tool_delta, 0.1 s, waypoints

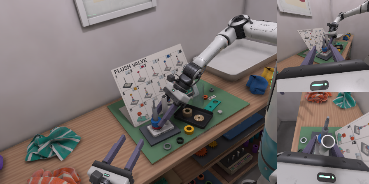R -4 598 660, -64 73 -24, -35 1 94, 56. L -102 506 465, 42 0 91, 91 0 -42, 60. Base. Camera 682, -9 55 83, 99 15 0

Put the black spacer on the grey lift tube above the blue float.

R502500499500500500500 L500500501500499500500 B500500500
